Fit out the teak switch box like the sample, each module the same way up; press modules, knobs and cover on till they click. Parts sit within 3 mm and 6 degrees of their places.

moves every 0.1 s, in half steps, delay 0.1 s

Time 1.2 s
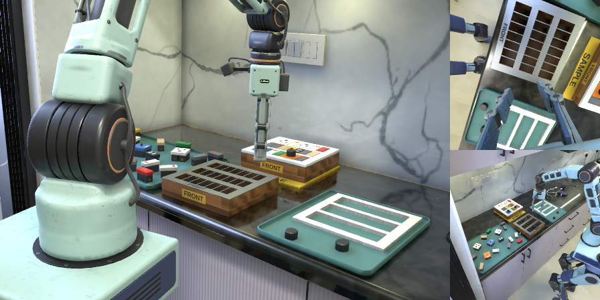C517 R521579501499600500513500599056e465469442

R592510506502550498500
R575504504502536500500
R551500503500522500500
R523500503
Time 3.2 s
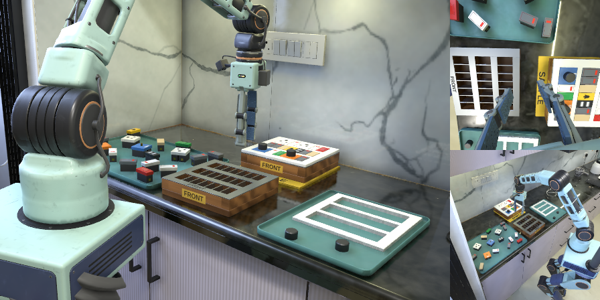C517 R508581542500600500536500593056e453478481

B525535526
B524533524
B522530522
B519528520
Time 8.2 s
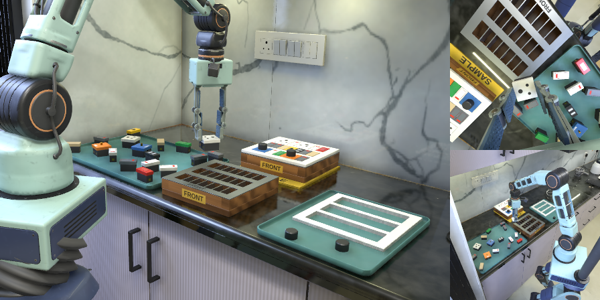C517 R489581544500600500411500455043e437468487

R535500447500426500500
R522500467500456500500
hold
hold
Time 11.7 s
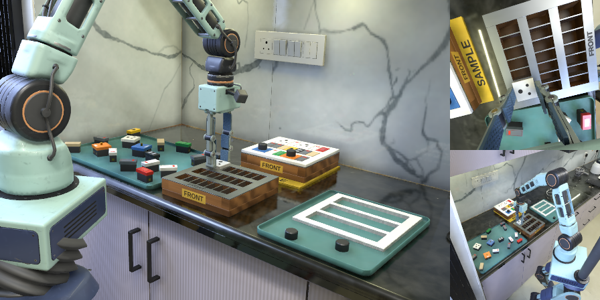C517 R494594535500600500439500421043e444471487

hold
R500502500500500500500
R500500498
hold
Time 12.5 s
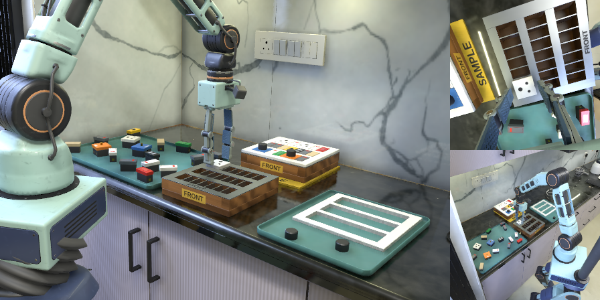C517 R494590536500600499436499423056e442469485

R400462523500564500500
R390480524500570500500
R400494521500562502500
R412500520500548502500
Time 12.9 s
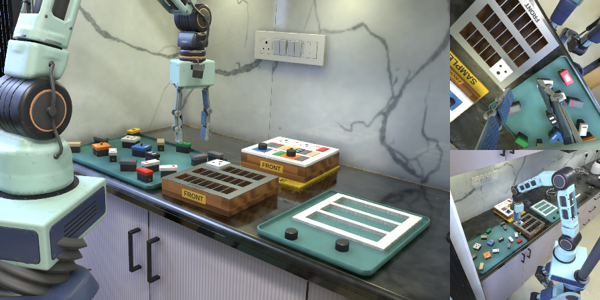C517 R474581540501600500409501458056e430464480

R439500514500530502500
R472500506500514502500
hold
hold
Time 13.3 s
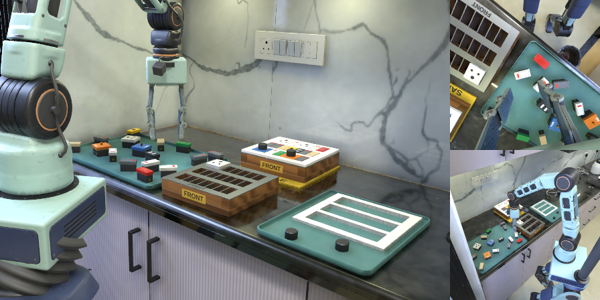C517 R461581543500600500402500482056e425462479

hold
R504524487
R509548477
R509558477
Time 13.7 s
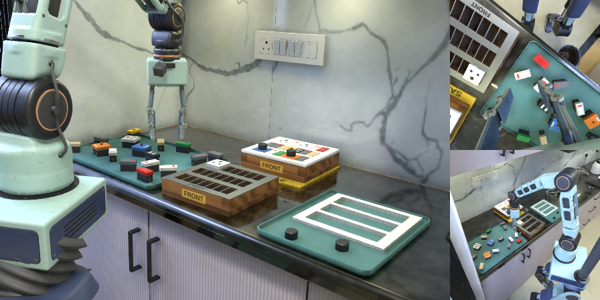C517 R461582542500600500402500482056e425463479

R506556485
R501548494
R500538498
R500528500
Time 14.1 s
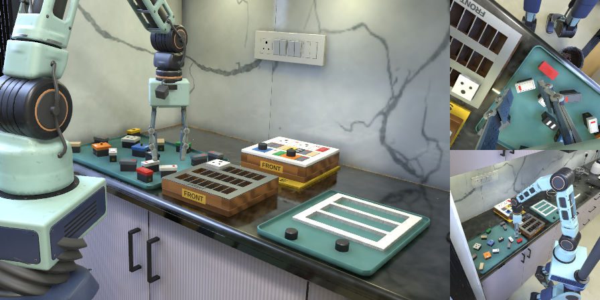C517 R463594539499600500402499482056e428465484

R500520500
R500510500
hold
R500500500
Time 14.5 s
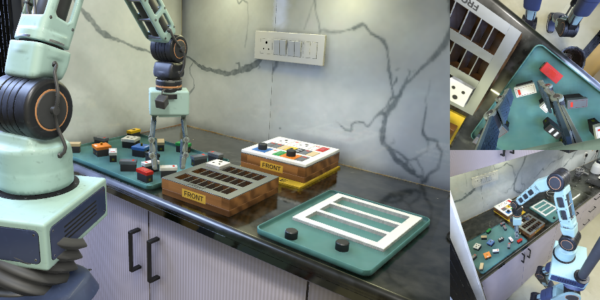C517 R463599539499600500402500482056e430466486

hold
R500500500500500500480
hold
hold
hold
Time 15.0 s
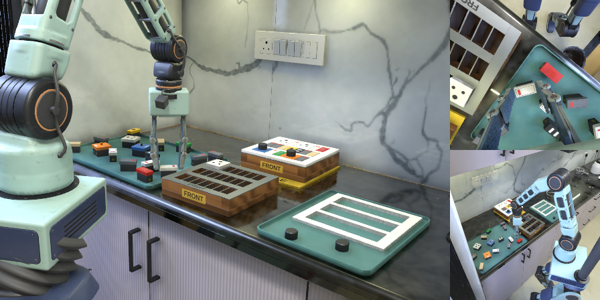C517 R463599539500600500402500482044e430466486

hold
hold
R500496500500500500490
R500470500
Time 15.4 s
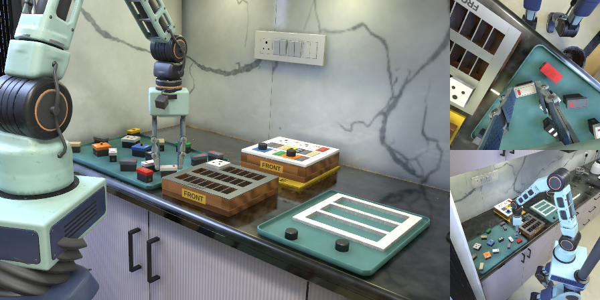C517 R463599539500600500402500482043e430466486

R506440499500496500500
R529424494500480500500
R557428487498462500500
R588450480498448500500
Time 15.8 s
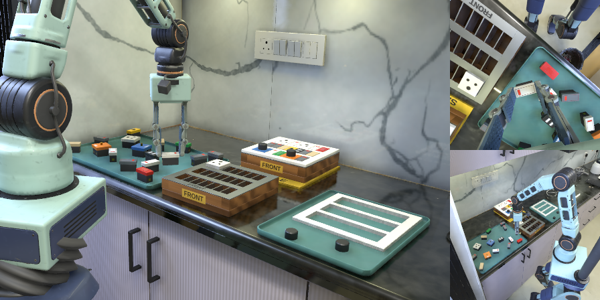C517 R465588538500600501403500475043e427463480

R608474476500438500500
R610492478500440500500
R604498478500446498500
R586500481499458496500
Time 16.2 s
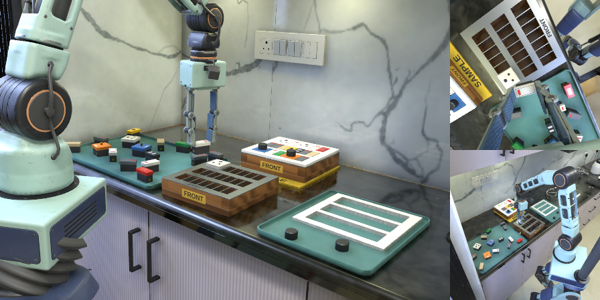C517 R486581533499600500422499438043e435465480

R569500485500470498500
R539500491500482498500
hold
R498500500
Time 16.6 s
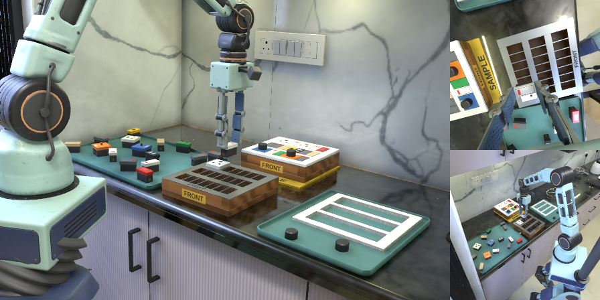C517 R501581530499600500439499421043e442468481

hold
R500502500
R500512500
R500522500
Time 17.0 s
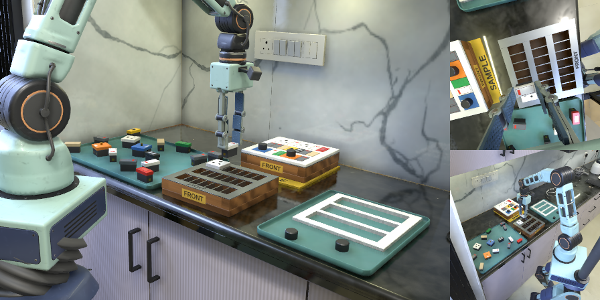C517 R501581530500600500439500421043e442468481

R500526502
R500526502
R500524500
R500520500
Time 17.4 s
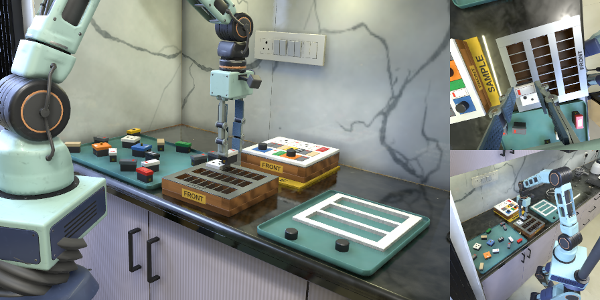C517 R501586530500600499439500421043e444469483

R500516500
R500516500
R500516500
R500518500
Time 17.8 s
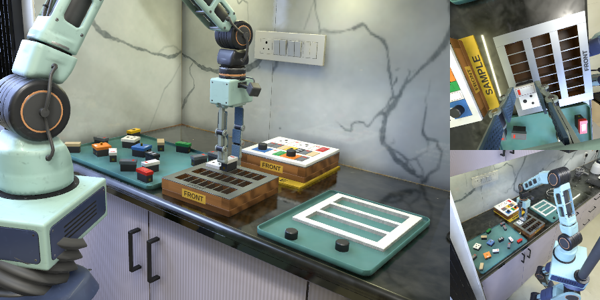C517 R501590530500600500439500421043e445470484

hold
R500506500
hold
hold
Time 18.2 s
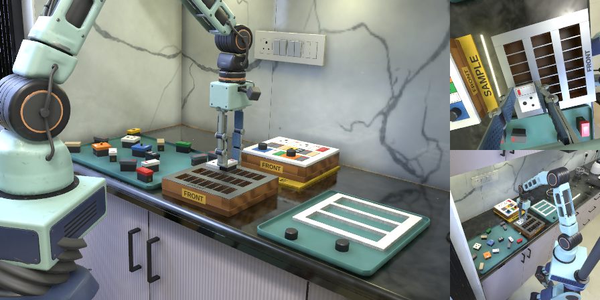C517 R501592530500600499439500421043e446470485

R500512500
R500524500
R500530500
R500536500
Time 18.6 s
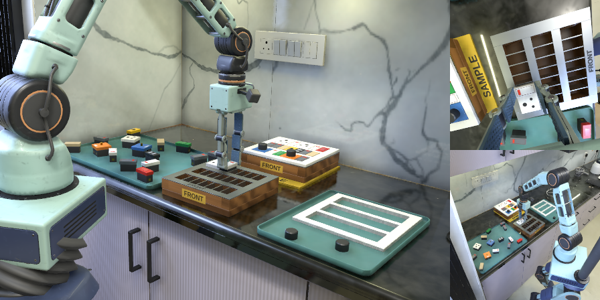C517 R501593530500600500439500421043e447471485

R502532500
R502536500
R500530500
R500520500
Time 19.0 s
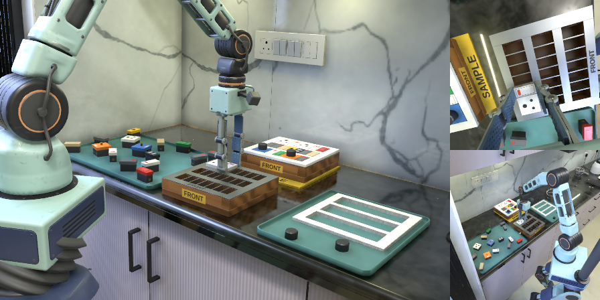C517 R501595530500600500439500421043e448471486

R500512500
R500506500
R500504500
hold
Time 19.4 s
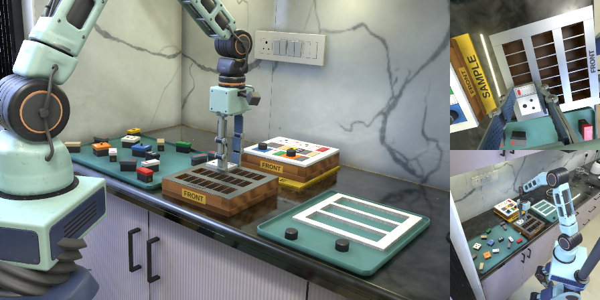C517 R501595530500600500439500421043e447471485

hold
R500504500498502502513
hold
R500504500500500500500
R500500500
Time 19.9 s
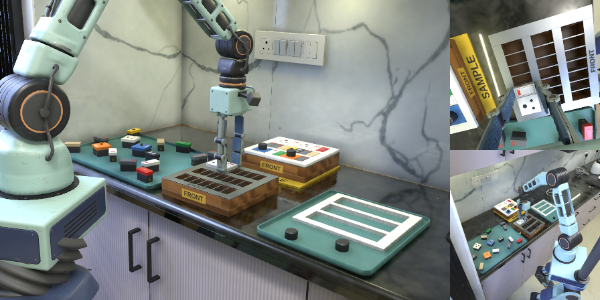C517 R501595530499600500438499421052e447472486

R498482502500502500500
R497452504500506500500
R481438521500510500500
R456442546500518500500
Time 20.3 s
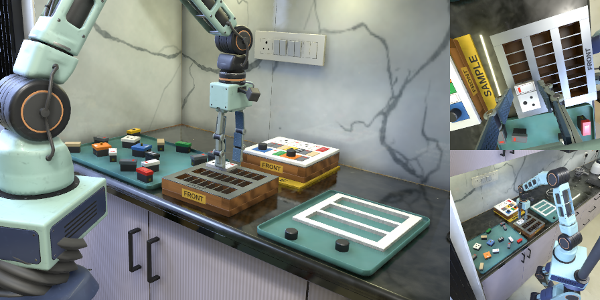C517 R501590531500600500437500422056e445470484

R433460571498526500500
R422478583498532500500
R417490590500536500500
R415498588500538502500
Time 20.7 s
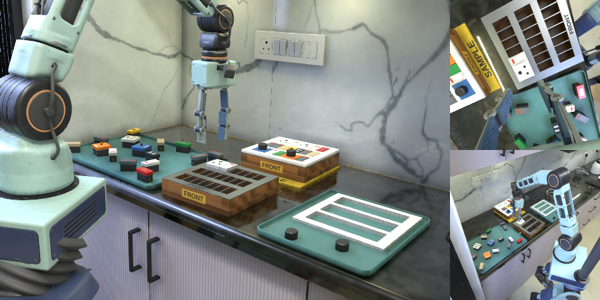C517 R488581544500600499424500435056e438468486

R415502590502540502500
R415502590502542500500
R415500590500544500500e466518551
R415500590500544500500
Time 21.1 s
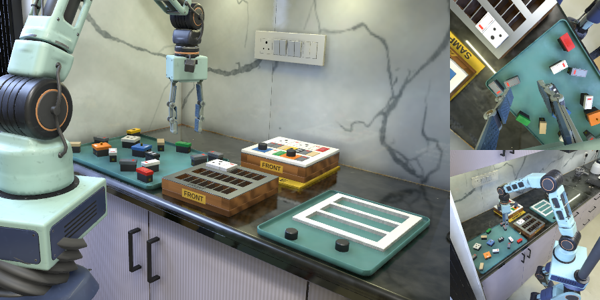C517 R469581564500600500408500460056e432470495

R415502592502544500500
R417500590502542500500
R417500590502540502500
R415500590502538502500
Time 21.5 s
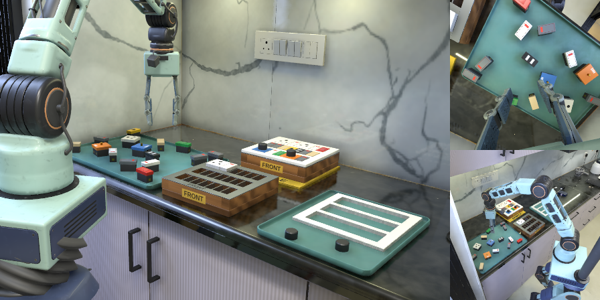C517 R451581583500600499400500492056e425476507

R418500585500534500500
R426500578500530500500
R434502569502524500500
R445500558502518502500
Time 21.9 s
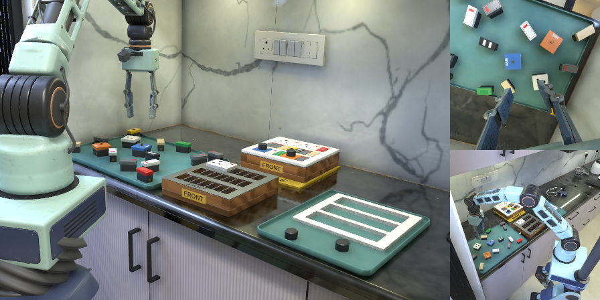C517 R433581602500600499402500518056e417486520

R463500539502510502500
R484500518502504500500
hold
hold
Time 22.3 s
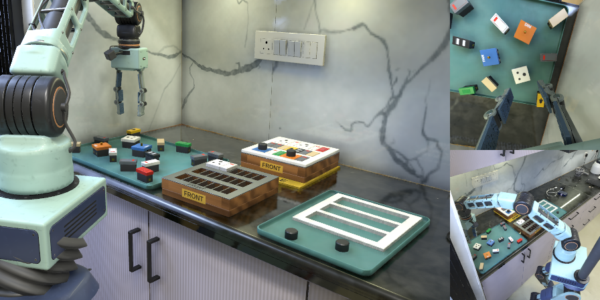C517 R425581611500600499404500527056e414493526

hold
hold
R502524488
R503548475
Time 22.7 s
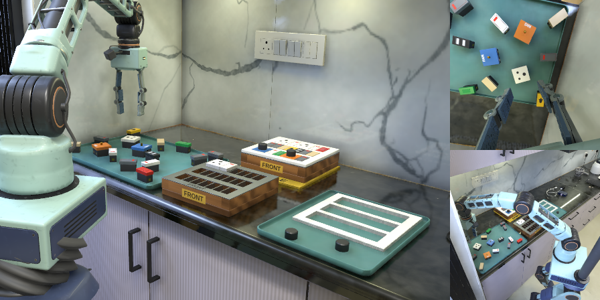C517 R425581611500600500404500527056e414493525

R503558475
R502554486500498500500
R501548494
R500540498
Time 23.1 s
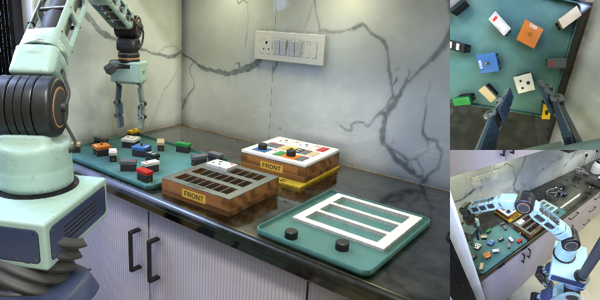C517 R426592606500600500403500526056e414492524

R500528500
R500520500
hold
hold
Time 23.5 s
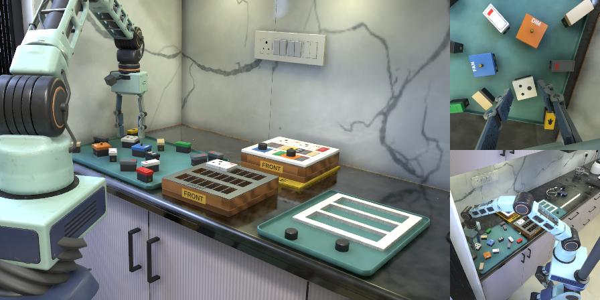C517 R426599606500600500403500526056e414494526

hold
R500500500500500500480
hold
hold
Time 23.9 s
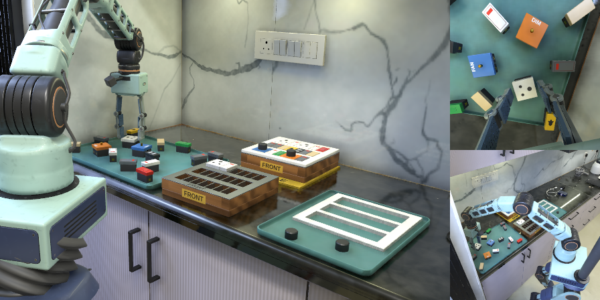C517 R426599606500600500403500526051e414494526

hold
hold
hold
hold
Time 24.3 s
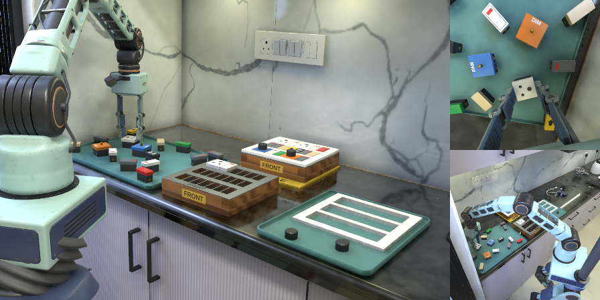C517 R426599606500600500403500526043e414494526

R500500500500500500490
R500484500
R500454500
R511430491500508500500
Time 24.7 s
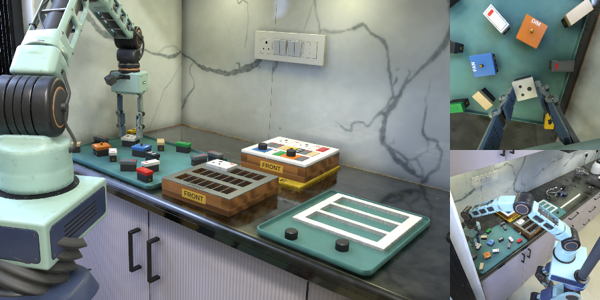C517 R426597606500600500403500526043e414493526

R529424472500522500500
R552438449500536500500
R570462430500546500500
R580482421498552502500
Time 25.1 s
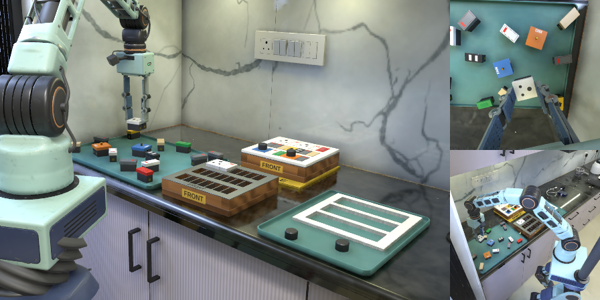C517 R434582598500600501410500544043e415485518

R586494416498556502500
R584498416498558500500
R584500416498562498500
R584500418498564498500
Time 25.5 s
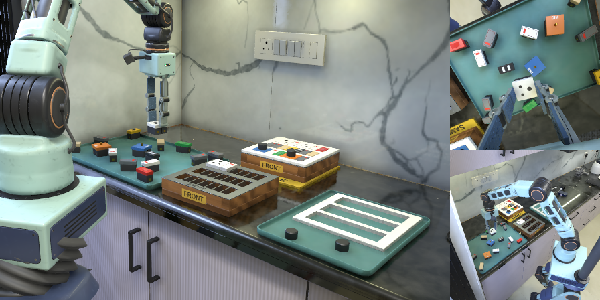C517 R452581580499600501437499578043e419476507

R584500418498566500500
R582500419500566500500
R586500416500566500500e509488479
R584500416498564500500e512494484
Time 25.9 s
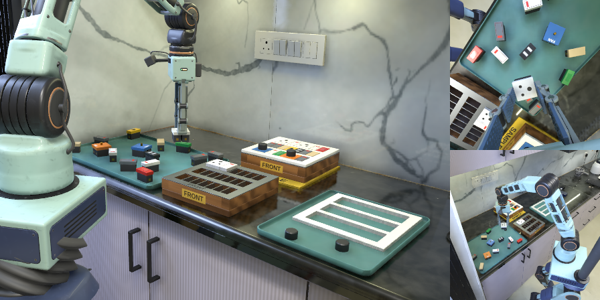C517 R470581562499600501483499599043e422471500

R584500418498562500500
R584500418498560498500
R584498418500556498500
R580500421500552498500
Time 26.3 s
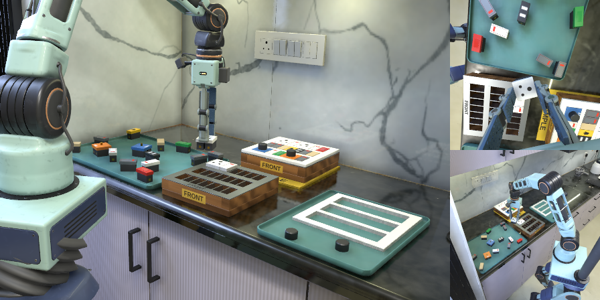C517 R489581544500600500529500596043e426470496

R573500428500544500500
R564500437498534500500
R556500446498526500500
R538500463500516498500
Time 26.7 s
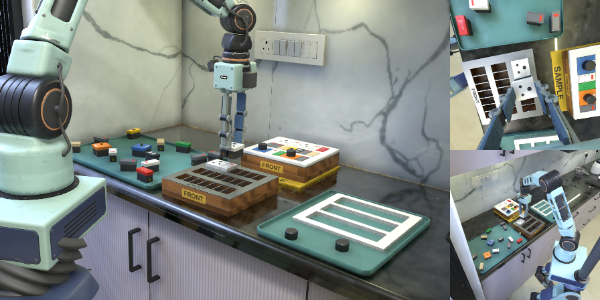C517 R504581529499600500557500582043e432471495

R518500484500508498500
R502500498
hold
hold
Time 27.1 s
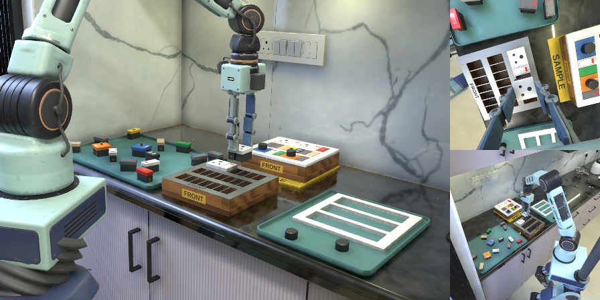C517 R508581525500600500562500579043e435471495

R502510500
R502522500
R500528500
R500526498498498500500
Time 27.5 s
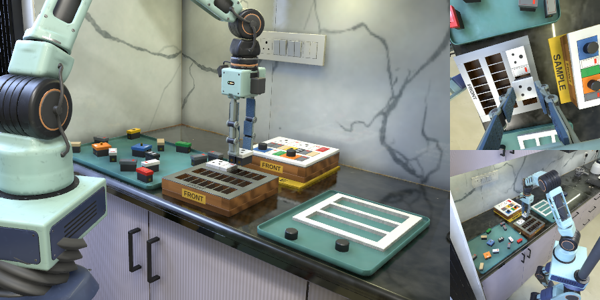C517 R508584525500600500562500579043e435472496

R500522500
R500520500500500500500
R500518500
R500516500
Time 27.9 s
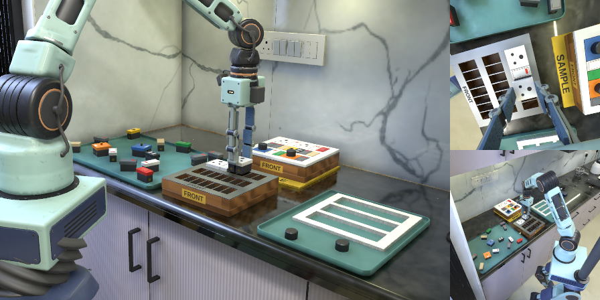C517 R508589525500600499561501579043e437474498

R500516500
R500516500
hold
R500510500
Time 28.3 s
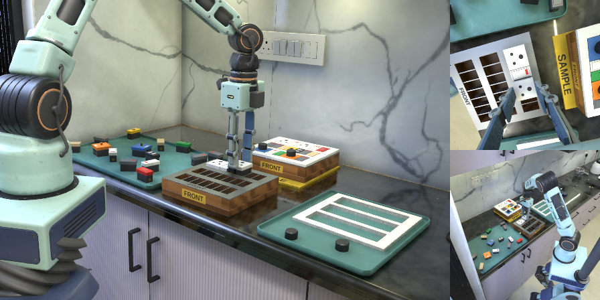C517 R508591525500600500561500579043e438475499

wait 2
R500520500
R500532500
R500536500
R500540500500500500500
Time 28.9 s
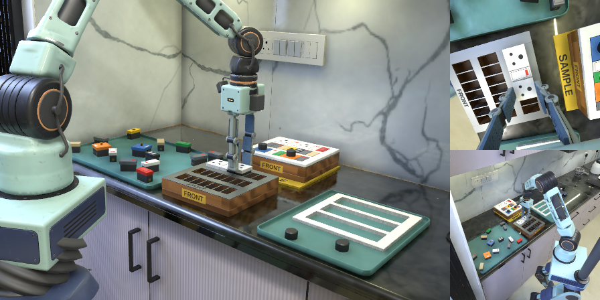C517 R508593525500600500561500579043e438475500

R500544500
R500536502
R500530500
R500522500
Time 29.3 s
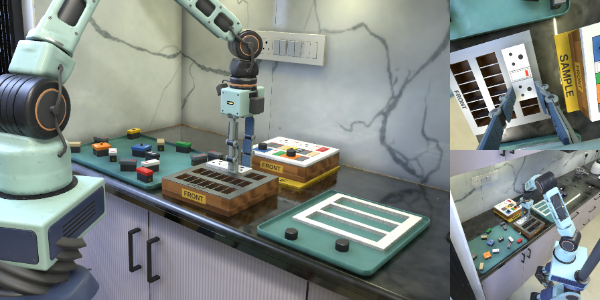C517 R508594525500600500561500579043e439476501

R500514500
R500508500
R500506500
hold
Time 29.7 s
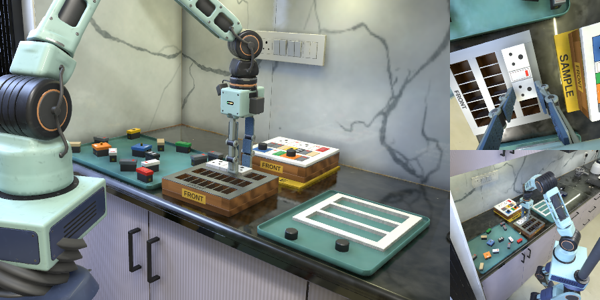C517 R508594525500600500561500579043e439476500

hold
R500506500498500500513
hold
hold
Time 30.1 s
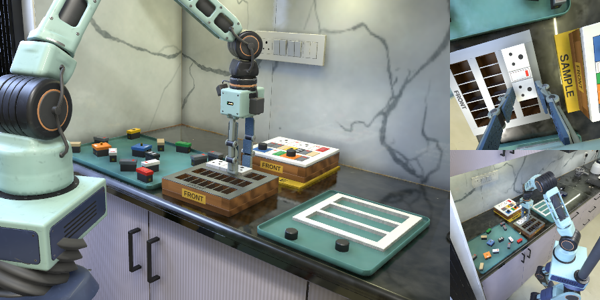C517 R508595525500600500561500579050e439476500

hold
R498482502
R494454503500502500500
R473438510500504500500
